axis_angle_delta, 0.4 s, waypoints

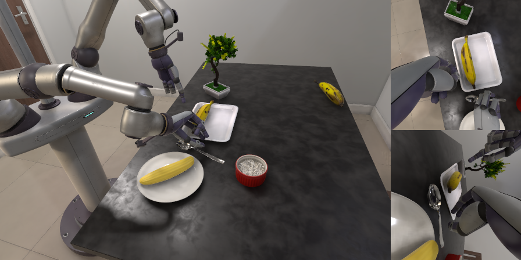R 687 175 49, 58 38 -72, -43 89 12, 22, tips 17 32 137, 24 71 138, 5 71 138, -11 31 88. L 543 232 144, 58 -41 -70, 40 -61 69, 0, tips 36 -86 104, 29 -124 133, 6 -27 83, -11 -25 77. Camera 1052 -283 523, -52 61 -59, 79 61 -6

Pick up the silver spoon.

right position: -0.3 -1.5 -0.4; rotation: -0.16 0.29 -0.94 11.9; gripper: 2.2; thumb: 0.0 0.0 0.0; index: 0.0 0.0 0.0; middle: 0.0 0.0 0.0; ring: 0.0 0.0 0.0
left thumb: 0.0 0.0 0.1; index: 0.0 0.0 0.0; middle: 0.0 0.0 0.0; ring: 0.0 0.0 0.0
